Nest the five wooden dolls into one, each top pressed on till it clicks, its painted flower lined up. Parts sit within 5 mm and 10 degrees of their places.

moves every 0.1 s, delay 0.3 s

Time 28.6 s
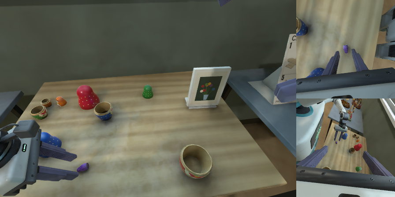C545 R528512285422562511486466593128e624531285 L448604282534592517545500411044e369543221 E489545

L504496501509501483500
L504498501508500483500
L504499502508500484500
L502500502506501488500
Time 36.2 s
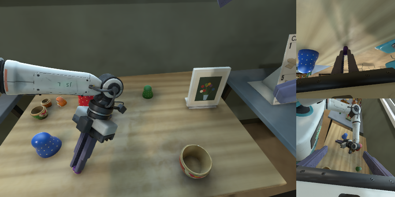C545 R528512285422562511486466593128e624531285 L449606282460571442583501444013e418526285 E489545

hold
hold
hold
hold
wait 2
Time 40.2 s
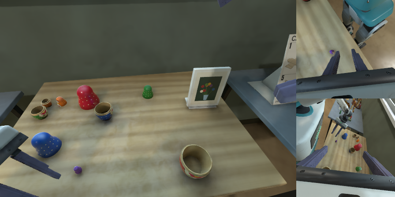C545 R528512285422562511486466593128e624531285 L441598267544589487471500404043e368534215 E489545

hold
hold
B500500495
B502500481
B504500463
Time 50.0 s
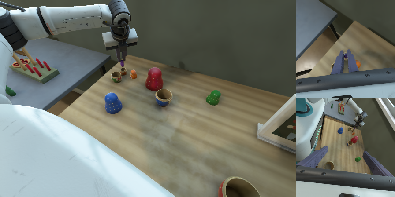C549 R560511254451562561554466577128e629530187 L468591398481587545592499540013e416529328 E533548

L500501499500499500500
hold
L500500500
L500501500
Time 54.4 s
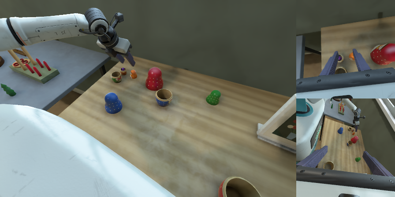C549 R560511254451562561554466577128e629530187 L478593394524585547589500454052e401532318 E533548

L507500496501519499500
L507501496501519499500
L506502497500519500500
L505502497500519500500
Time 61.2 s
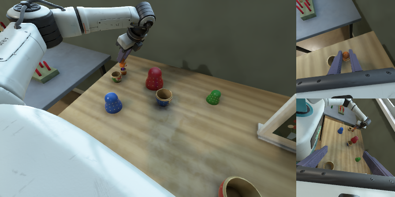C549 R560511254451562561554466577128e629530188 L468590396452582533557500582025e437530334 E533548

L499503499501482500500
L499502499500483500500
L500502499500487500500
L500502499501492500500
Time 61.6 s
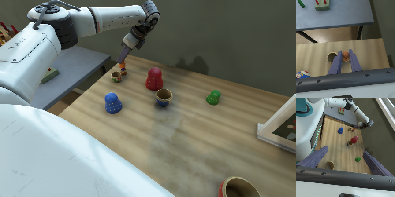C549 R560511254451562561554466577128e629530187 L467591396445582518532500595025e447531336 E533548

hold
L500500500500499500500
hold
hold
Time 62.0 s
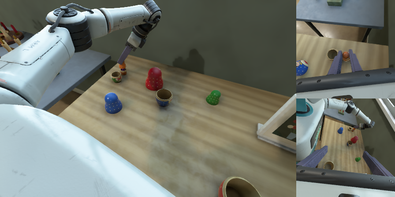C549 R560511254451562561554466577128e629530187 L467592396443582507512500599025e455533336 E533548

L500503501
L500507501
L500510500
L500510500
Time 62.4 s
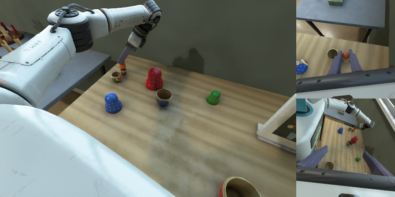C549 R560511254451562561554466577128e629530187 L467592396443582506511500599025e455533336 E533548

L500508500
L500506500
L499506500
L498507500
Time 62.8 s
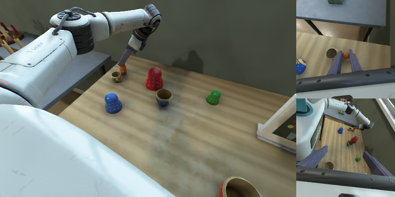C549 R560511254451562561554466577128e629530187 L467596396442582506511500599025e456535336 E533548

L498508500
L498510500
L498511501
L498512501
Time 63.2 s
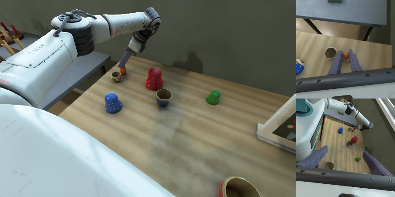C548 R560511254451562561554466577128e629530188 L467598396443582507511499599025e455536336 E533548

hold
hold
L498509501
L499506501
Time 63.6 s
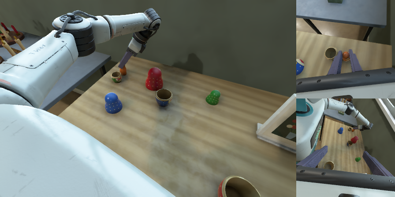C548 R560511254451562562554466577128e629530188 L467598397442581507511499599025e456536336 E533548

L499502500
L500499500499501499500
L500494500499502499500
L500488500500503500500
L500486500500508500500
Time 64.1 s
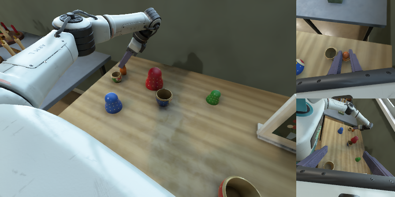C548 R560511254451562562554466577128e629530188 L467598396442581507511499599025e456536336 E533548

L499486500500513500500
L498486499500516500500
L498484498500517500500
L498484495499517500500
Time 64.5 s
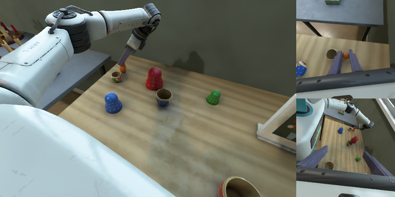C549 R560511254451562561554466577128e629530187 L467594396444582510518500598025e452533336 E533548

L497485492499517500500
L494488489500517500500
L493491486500517500500
L493494485499517500500
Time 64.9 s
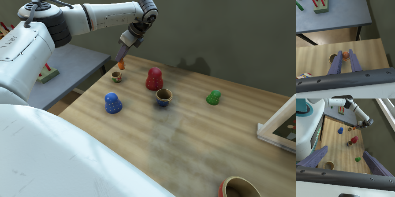C549 R560511254451562561554466577128e629530187 L466587395448582524542500591025e440529335 E533548

L494498485499517500500
L495500487500517500500
L495502489500517500500
L497504491499517500500e476500488
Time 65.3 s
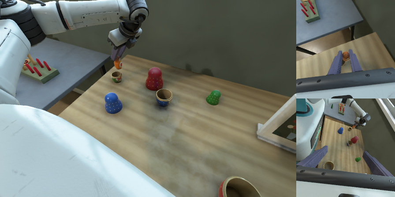C549 R560511254451562561554466577128e629530187 L463583389456582537565500576025e425527331 E533548

L498506494499516500500
L499506496499512500500
L499506498500508500500
hold
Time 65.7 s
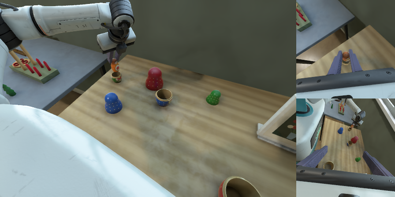C549 R560511254451562561554466577128e629530187 L462583384468582548582500557025e413528326 E533548

hold
hold
L500508500
L500516500
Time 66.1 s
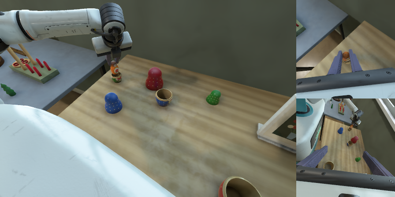C549 R560511254451562561554466577128e629530187 L461585383474582551589500545025e408529323 E533548

L500521500
L500521500
L500517500
L500511500
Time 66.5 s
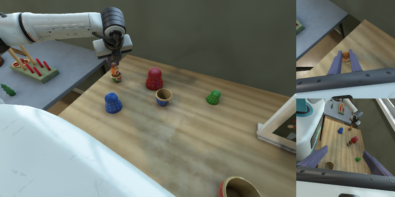C549 R560511254451562561554466577128e629530188 L461589383474582551589500545025e408530323 E533548

L500505500
hold
hold
L500500500500499500528
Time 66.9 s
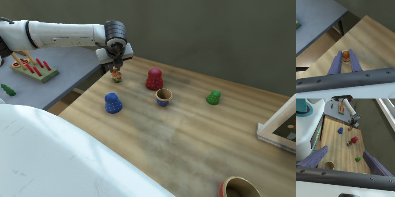C549 R560511254451562561554466577128e629530187 L461596383474582551589500545025e408532323 E533548

hold
hold
hold
hold
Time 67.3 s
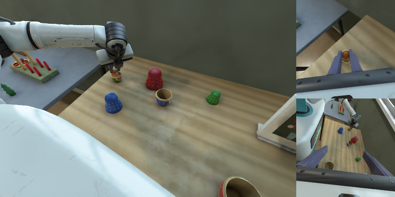C549 R560511254451562561554466577128e629530187 L461596383474582551589500546025e409532323 E533548

hold
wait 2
L501489500500501500512
L504477499
L515471495500501500500
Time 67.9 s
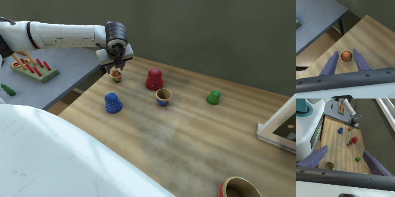C549 R560511254451562561554466577128e629530187 L461596383474582551589500546053e409532324 E533548

L528470492500503500500e520486510
L539477489500504501500
L545485486500504500500
L547492485500504500500
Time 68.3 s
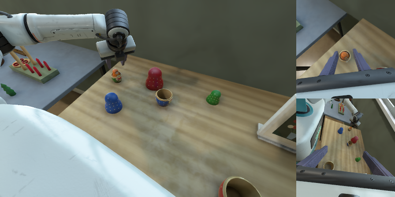C549 R560511254451562561554466577128e629530188 L466587382475582552590500544059e410530324 E533548

L548496485500504500500
L549499485500504500500e543494511
L549499485500504500500e542493508
L548500485500504500500e542496506
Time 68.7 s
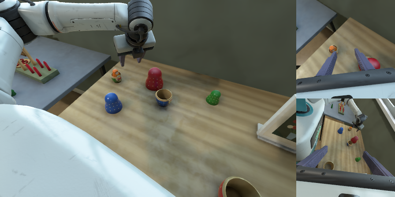C549 R560511254451562561554466577128e629530187 L486581376478582553592500538065e424526330 E533548

L548500485500504499500e543497503
L549500485500504499500
L549500485500505500500
L548500485500505500500
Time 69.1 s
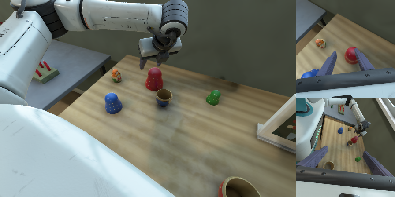C549 R560511254451562561554466577128e629530187 L507581369480582554594501533065e443524334 E533548

L548501485500504500500
L549500485500504499500
L549500485500505499500
L548500485500505499500
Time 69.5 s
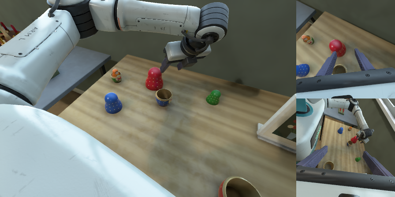C549 R560511254451562561554466577128e629530188 L528580363484582555596501527065e462523334 E533548

L548502485500504499500
L549504485500504500500
L548507485501505500500
L544513486501505499500
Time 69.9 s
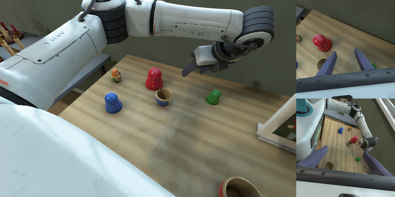C549 R560511254451562561554466577128e629530188 L550580356487582556598501521065e481523328 E533548

L539518488500504499500
L527520493500503499500
L514518497501503499500
L504511499
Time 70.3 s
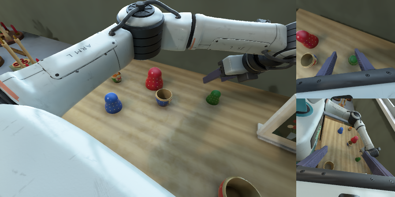C549 R560511254451562561554466577128e629530188 L570585350491582556599501515065e500526318 E533548

L501504500
hold
hold
L499505500
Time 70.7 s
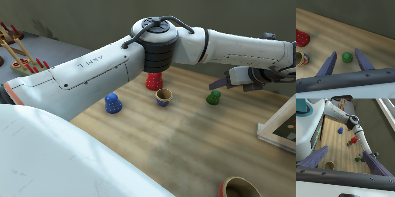C549 R560511254451562561554466577128e629530187 L576591348493582557599500512065e506531312 E533548

L499511500
L500516501
L500517501
L500517500
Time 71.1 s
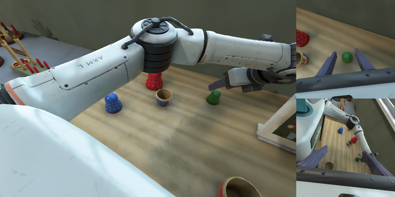C549 R560511254451562561554466577128e629530187 L576593348493582557599500512065e506531313 E533548

L500514500
L500508500
hold
hold
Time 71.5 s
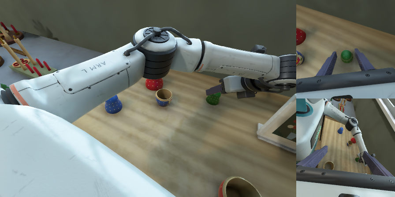C549 R560511254451562561554466577128e629530187 L576600349493582557599500512065e506535313 E533548

hold
L500500500499500500460
hold
hold
hold
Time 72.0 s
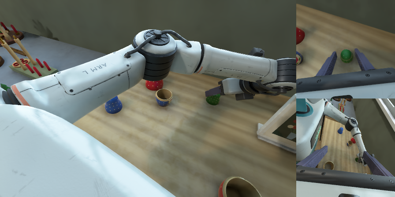C549 R560511254451562561554466577128e629530187 L576601349493582557599500512065e506536312 E533548

hold
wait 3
L500490500500501500500
L500480500500503500500
L498471501500508500500
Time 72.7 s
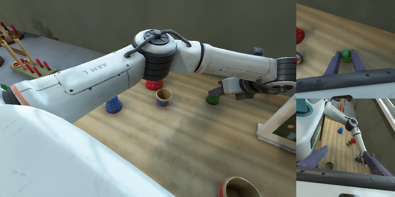C549 R560511254451562561554466577128e629530187 L576601349493582557599500512037e506536312 E533548

L495466502500514500500
L490463503500517500500
L485463505500517500500
L479466507500518500500
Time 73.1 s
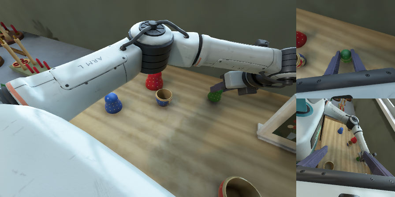C549 R560511254451562561554466577128e629530187 L575594349497582557600500506037e503532315 E533548

L473471509499518501500
L468478510499518501500
L465484511500518500500e443491517
L463489511500518500500
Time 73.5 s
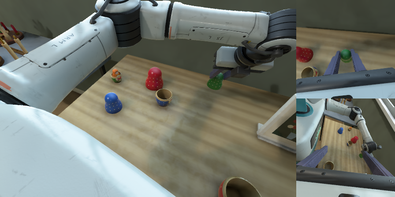C549 R560511254451562561554466577128e629530187 L569578351512581557598500479037e486522326 E533548

L462493512499518501500
L461497512499518501500
L461500512500518500500
L461500512500518500500
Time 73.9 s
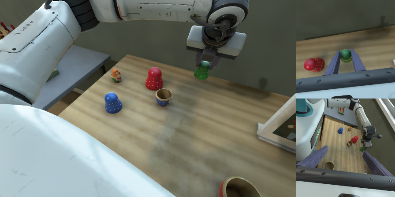C549 R560511254451562561554466577128e629530187 L554570355527582551588500453037e461518333 E533548

L461500512500518501500
L461501512500519501500
L461500512500519500500
L460500512500518500500
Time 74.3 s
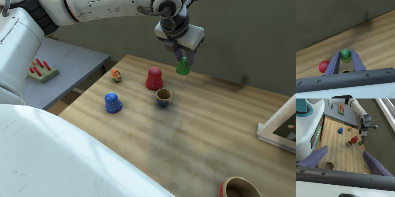C549 R560511254451562561554466577128e629530187 L537569360540582541572500431037e435523333 E533548

L460500511500518500500
L461500511500519501500
L461500512500519501500
L461501512500519500500
